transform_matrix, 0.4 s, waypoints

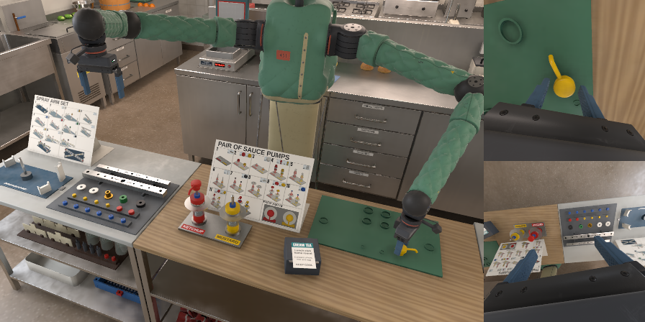R 863 -516 585, 0 0 -100, 0 -100 0, 110. L 756 514 41, 0 0 -100, 86 -50 0, 56. Base. Camera 1820 171 1044, -81 -20 -55, -24 97 0
right matrix: 1.000 0.000 -0.002 0.863 0.000 -1.000 -0.002 -0.516 -0.002 0.002 -1.000 0.585; gripper: 0.110
left matrix: 0.505 0.863 -0.004 0.756 0.863 -0.505 0.002 0.514 0.000 -0.005 -1.000 0.041; gripper: 0.056
base: 0.000 0.000 0.000

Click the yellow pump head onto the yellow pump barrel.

left matrix: 0.497 0.868 0.005 0.755 0.868 -0.497 0.000 0.514 0.003 0.004 -1.000 0.036
